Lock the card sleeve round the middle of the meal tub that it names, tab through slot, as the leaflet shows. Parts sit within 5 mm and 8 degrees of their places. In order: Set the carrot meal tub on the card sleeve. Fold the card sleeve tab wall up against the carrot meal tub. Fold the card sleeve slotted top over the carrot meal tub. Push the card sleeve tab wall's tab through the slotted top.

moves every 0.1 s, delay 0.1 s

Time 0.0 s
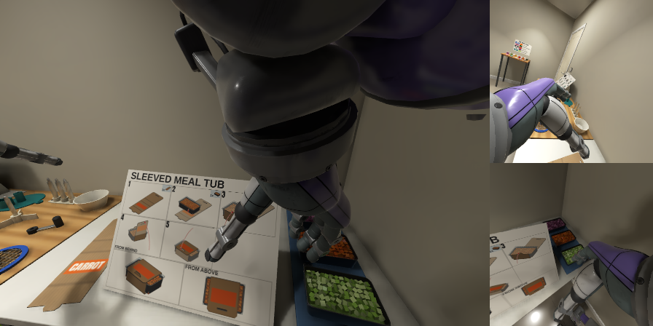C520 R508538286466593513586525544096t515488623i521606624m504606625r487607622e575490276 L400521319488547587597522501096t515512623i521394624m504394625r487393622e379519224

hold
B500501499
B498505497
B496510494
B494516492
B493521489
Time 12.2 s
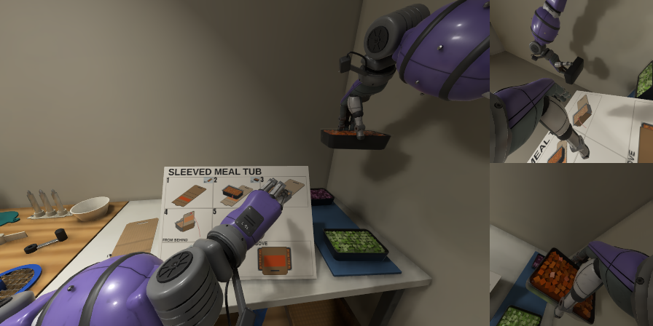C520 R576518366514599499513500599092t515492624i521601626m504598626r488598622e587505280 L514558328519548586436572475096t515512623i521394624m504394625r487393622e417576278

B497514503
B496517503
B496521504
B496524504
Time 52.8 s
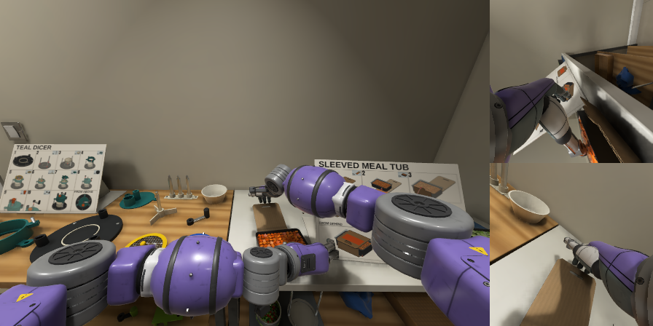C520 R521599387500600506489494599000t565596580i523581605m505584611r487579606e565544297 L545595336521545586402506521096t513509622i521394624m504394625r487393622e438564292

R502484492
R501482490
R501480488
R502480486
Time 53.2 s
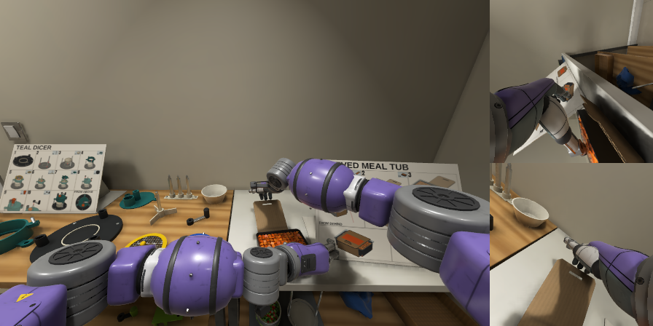C520 R522591383499600506489494599000t565596580i523581605m505584611r487579606e571539296 L545595336521545586402506521096t513508622i521394624m504394625r487393622e438564292

R503481484
R503482482
R503482481m500502501
R503485480m500503501
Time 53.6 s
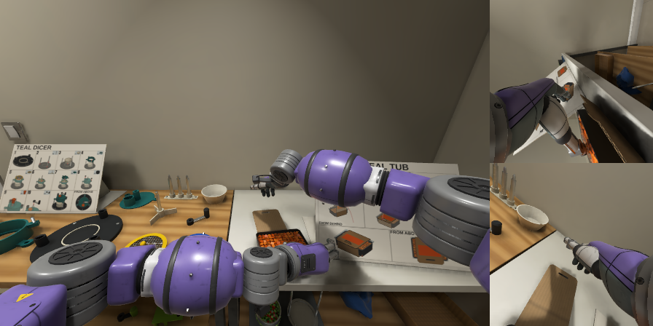C520 R523585377500600507489493599000t565596580i523581605m505581610r487579606e576536294 L545595336521545586402506521096t513508622i521394624m504394625r487393622e438564292

R502488481
R502493488
R500500500
R498510516
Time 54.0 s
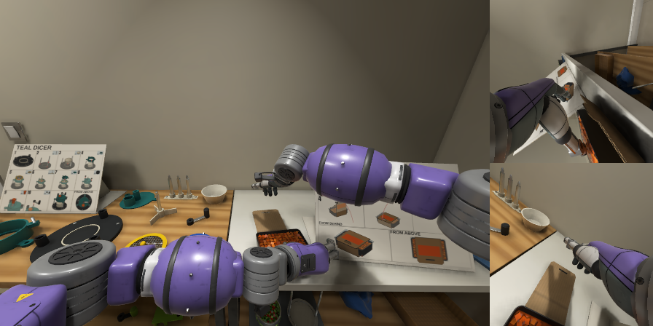C520 R523581371499600506489493599000t565596580i523581605m505584611r487579606e582532292 L545595336521545586402506521096t513509622i521394624m504394625r487393622e438564292

R496519528
R495528534 L500501501
R495532533 L499499501
R496535528 L500498501
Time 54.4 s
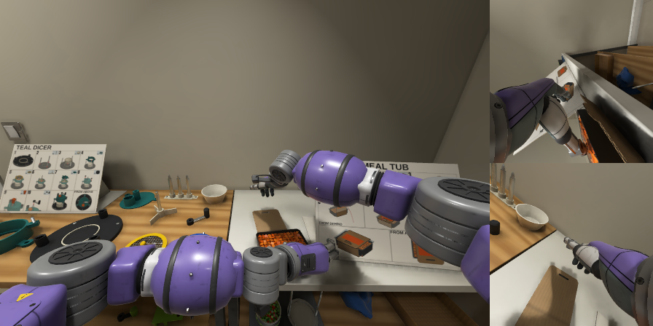C520 R522590383499600505489495599000t565596580i523581605m505584611r487579606e570539296 L545595336521546586402506521096t514508622i521394624m504394625r487393622e438564292

R497533524 L500496501
R497526522 L500494500
R497517519 L500493500
R498508512 Lt498502501
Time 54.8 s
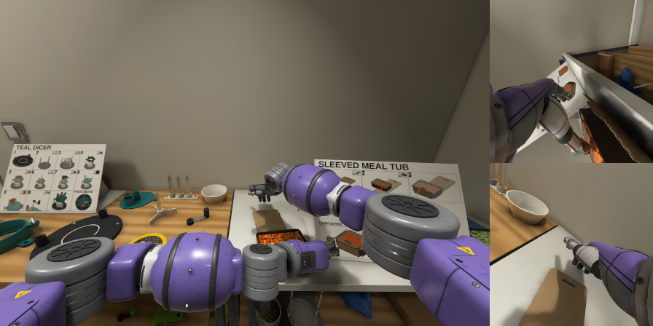C520 R520600391499600505489495599000t565596580i523581605m505584611r487579606e560545298 L545593336522546586402506521096t519509623i521394624m504394625r487393622e437563292

L500498500t497503501
Lt497503500
Lt498501500
R500501500 L500499497
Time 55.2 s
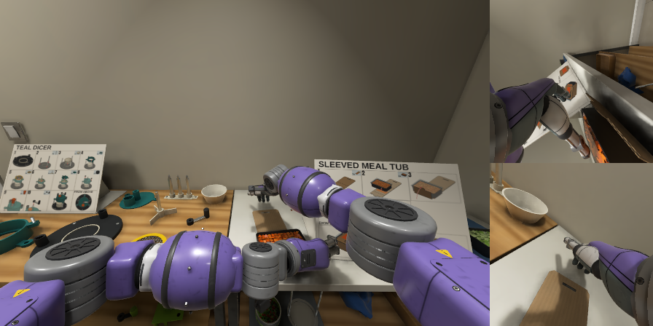C520 R520601393499600506489494599000t565596580i523581605m505584611r487579606e555547298 L545593336522546586402506521096t516512623i521394624m504394625r487393622e437562292

R499502499 L502495488
R499503498 L504492477
R498503498 L506494467
R498504499 L505499463500499500500e506510498
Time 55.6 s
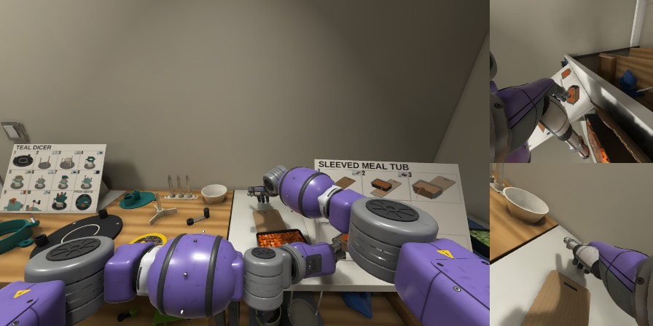C520 R520602392500600506489494599000t565596580i523581605m505584611r487579606e555547298 L546590330522546586402506521096t515512623i521394624m504394625r487393622e437562292

R497504499 L505503462e508512498
R497505498 L505505466501499500500e510514497
R495509497 L505511478504495499500e513522494
R492513496 L504516493507490499500e516528491
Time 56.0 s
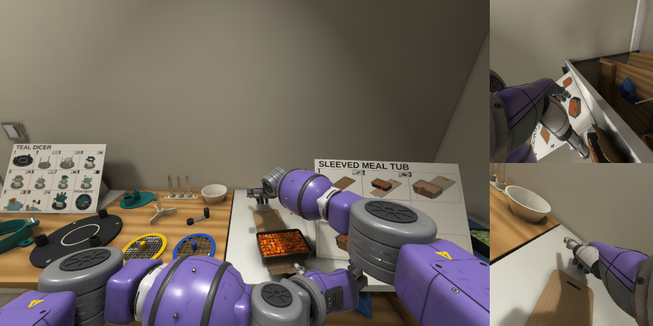C520 R518604392500600506489494599000t565596580i523581605m505584611r487579606e555548298 L548592315519544588402507518096t515512623i521394624m504394625r487393622e442569291

R492515496 L504520500508488499500
R495513498 L503519504508489499500
R498510499 L500518509505493499500
R499508500 L498517514
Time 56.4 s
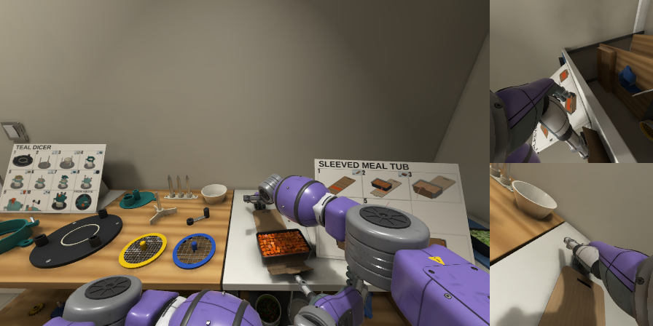C520 R516610390499600506489494599000t565596580i523581605m505584611r487579606e553551298 L549600317507535594400507504096t515512623i521394624m504394625r487393622e448580286

R500504500 L498510511
L499504505
Rm500501501 L500500501
Rm500501501
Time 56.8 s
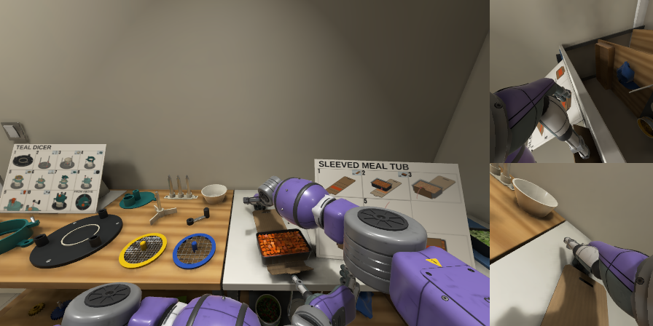C520 R516610391499600507489493599000t565596580i523581605m505583610r487579606e553551298 L548602320506534594400507504096t515512623i521394624m504394625r487393622e447581286

hold
Rm500502502
R500501500499500504500 L500499502
R501500500498500511500 L500497504
R501499500497500516500 L500496505
R502499499497500517500 L500496504
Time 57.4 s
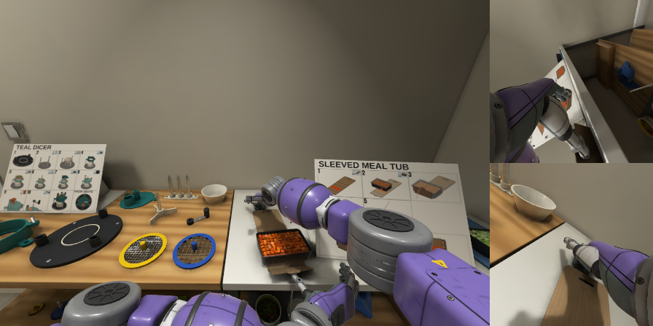C520 R516610391487599505490494599000t565596580i523581605m505584611r487579606e557552297 L548601321506534594400507504096t515512623i521394624m504394625r487393622e447580286

R501500498498500513500m501502502 L499497503
R501501497498500507500
R500501497 L500499501
R499502497m500500501
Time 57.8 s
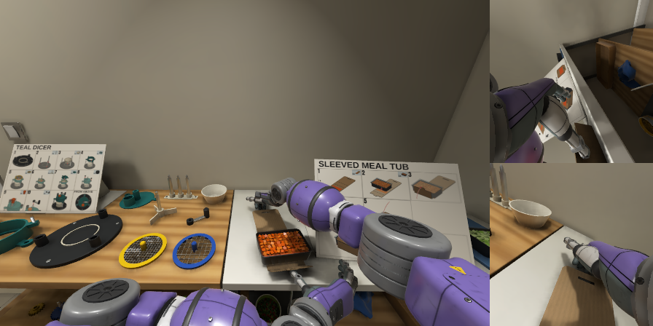C520 R516609390476597503491494599000t565596580i523581605m505586612r487579606e560553297 L548600321506534594400507504096t515512623i521394624m504394625r487393622e446579287

hold
hold
Rm499498500
R500501499 L500499501
R500500498
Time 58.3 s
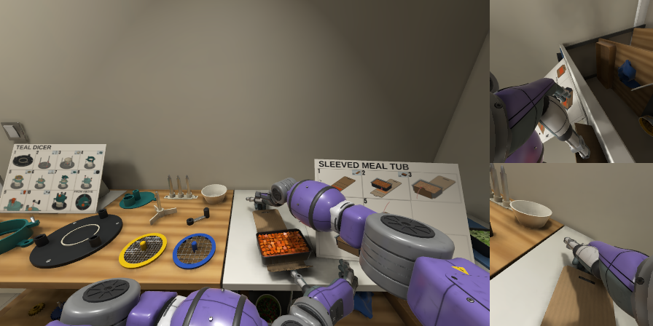C520 R516609390476597503491495599000t565596580i523581605m505586612r487579606e561553297 L548600322506534594400507504096t515512623i521394624m504394625r487393622e447579287

R501498498m500498500 L500499501
R501494498 L500499501t499500500
R501488498 L499498501
R500482497r500498500
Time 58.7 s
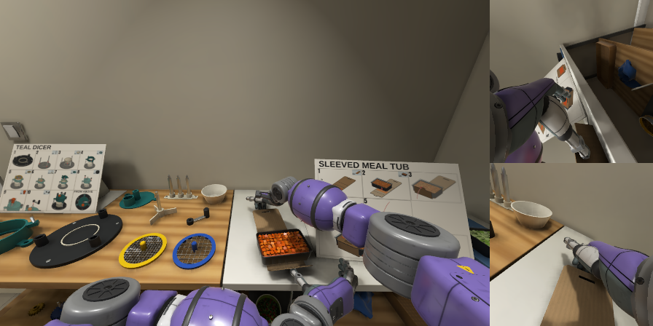C520 R516607389476597502491495599000t565596580i523581605m505583612r487580606e563552296 L548599322506534594400507504096t515512623i521394624m504394625r487393622e447579287

R500476494m500501500 L500499501
R501472491 L500499501
R502469487r500498500 L500499501
R503468484500500500500 L500499501
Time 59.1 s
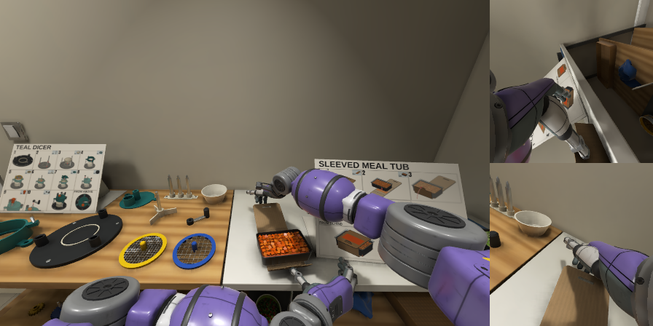C520 R516596385476597503491495599000t565596580i523581605m505584611r487579606e570546296 L548599322506534594400507504096t515512623i521394624m504394625r487393622e446578287

R503470480501500497500
R503472477501500494500r500498500 Lt499500500
R502480473500500492500
R503486471500500491500
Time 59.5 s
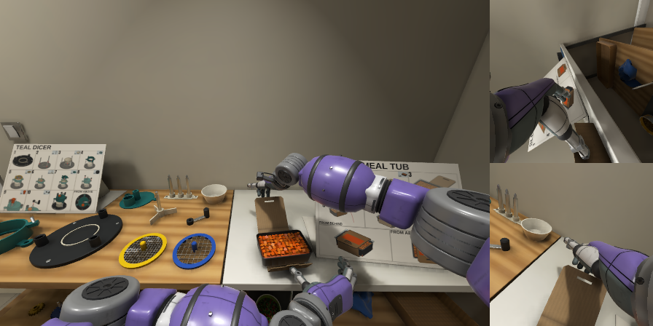C520 R518585376482598504490494599000t565596580i523581605m505584611r487579606e579539293 L548599322506534594400507504096t515512623i521394624m504394625r487393622e446578287

R505492471501500492500r500498499e516484493
R506495472501500492500
R506498472500500492500
R506500472500500491500
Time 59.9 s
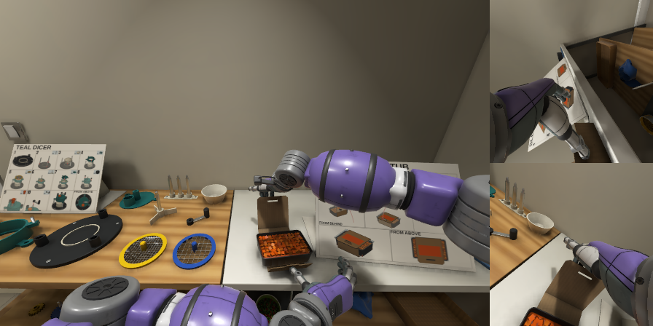C520 R520582365494600506490493599000t565596580i523581605m505584611r487577605e585533290 L548599323506534594400507504096t515512623i521394624m504394625r487393622e446578287

R505501482500500494500
hold
hold
Rr500500501
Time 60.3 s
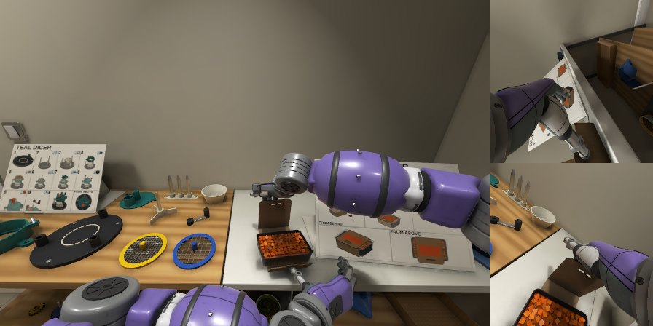C520 R522583360500600506489494599000t565596580i523581605m505584611r487577605e587532289 L548599322506534594400507504096t515512623i521394624m504394625r487393622e446578287

hold
R500500498
R501497490 L500499500
R503494480500501500500r500500499 L500498500
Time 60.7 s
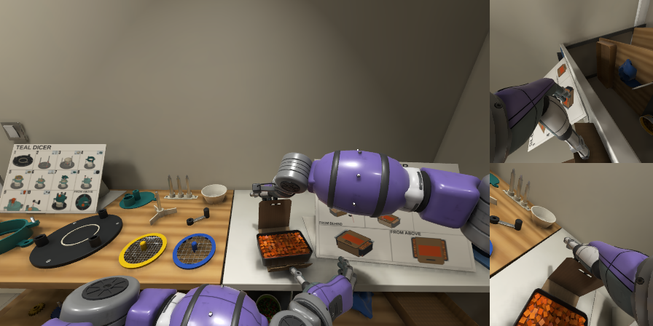C520 R522582358500600506489494599000t565596580i523581605m505584611r487578606e588532288 L548599322506534594400507504096t515512623i521394624m504394625r487393622e447578287

R505493473
R505495471 L500498500500501500500
R505499473 L500498500
R505503476 L499498500
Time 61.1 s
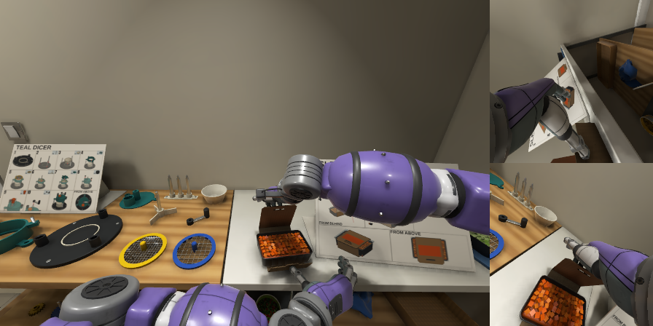C520 R524580349500600506490494599000t565596580i523581605m505584611r487578606e593531286 L548598323507534594400507505096t515512623i521394624m504394625r487393622e446578287

R505511485
R505517494 L500499501
R504519501r500500501 L500499502
R503518503 L500499503
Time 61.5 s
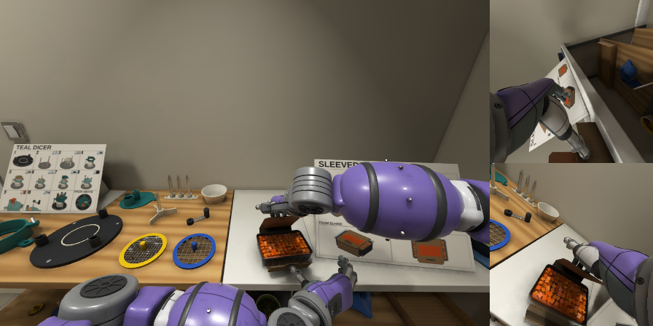C520 R526586344500600506490494599000t565596580i523581605m505584611r487578605e597533283 L548598323507534594400507505096t515513623i521394624m504394625r487393622e446577287

R503517505 L500499502
R503515505 L500499502t500499500
R502510503
hold
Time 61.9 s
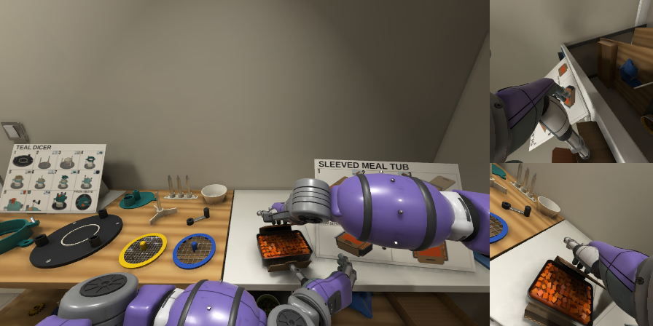C520 R527591345500600506490494599000t565596580i523581605m505584611r487579606e597536283 L548597323507534594400507505096t515512623i521394624m504394625r487393622e446577288

R500501500r500499500
hold
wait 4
Lt499499499
Rr500499499
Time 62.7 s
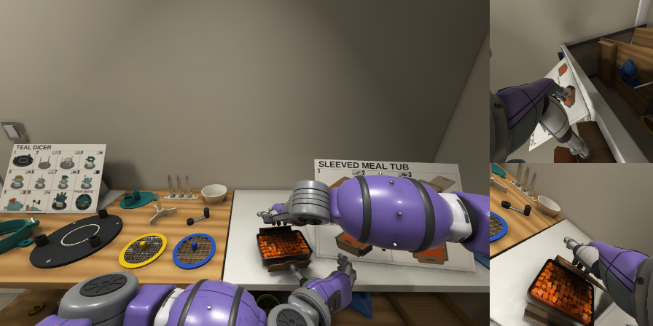C520 R527592345500600506490494599000t565596580i523581605m505584611r487578606e597536283 L547597323507534594400507505096t515512623i521394624m504394625r487393622e446577288

Lt499498500
Lt500496501
Lt500495502
hold
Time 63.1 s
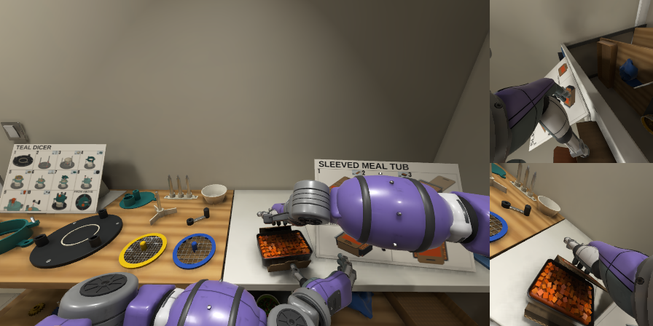C520 R527592345500600506490494599000t565596580i523581605m505584611r487578605e597536283 L547597323507534594400507505096t515509623i521394624m504394625r487393622e446577288

hold
hold
Rr500500501
hold
Lt499500500
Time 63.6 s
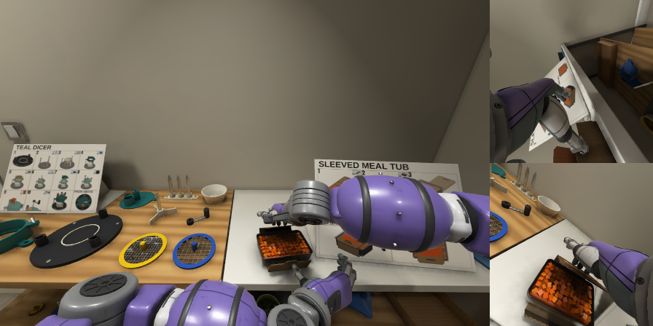C520 R527592345500600506490494599000t565596580i523581605m505584611r487578605e597536283 L547597323507534594400507505096t516507624i521394624m504394625r487393622e446577288

Lt499501499
hold
hold
hold
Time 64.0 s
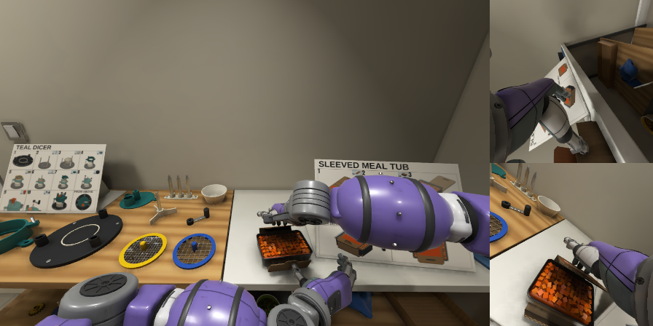C520 R527592345500600506490494599000t565596580i523581605m505584611r487579606e597536283 L548597323507534594400507505096t516508623i521394624m504394625r487393622e446577288

Rr500499500
hold
hold
hold
Rr500499499
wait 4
Lt500500501
Lt500500501
Lt499500500
